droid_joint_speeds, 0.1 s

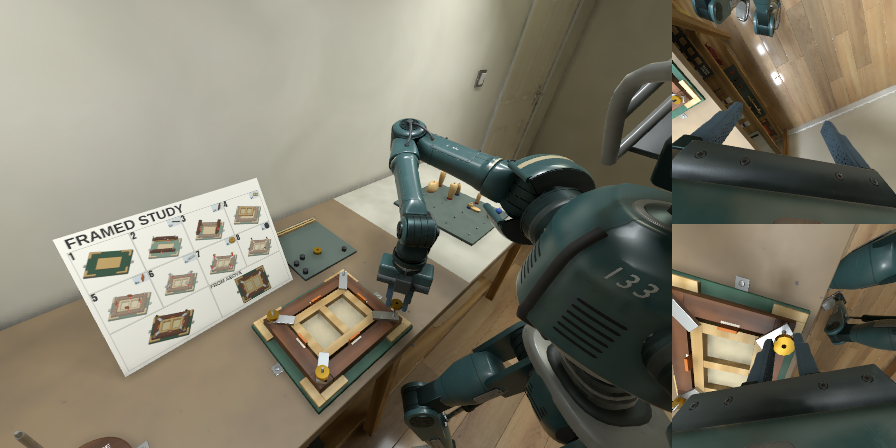R joints 100 50 -114 138 -98 74 -162, 292 -168 890, 0 0 -100, -94 34 0, 27. L joints -19 123 29 123 120 -78 44, 348 290 1056, 0 0 -100, 0 100 0, 110. Torso joints 378. Base. Camera 482 296 1432, -6 -82 -57, -100 3 6

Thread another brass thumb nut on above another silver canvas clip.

[-0.05, 0.00, -0.04, -0.01, -0.08, -0.03, 0.01, 0.86, 0.00, 0.00, 0.00, 0.00, 0.00, 0.00, 0.00, 0.00, 0.000, 0.000, 0.000, 0.00]
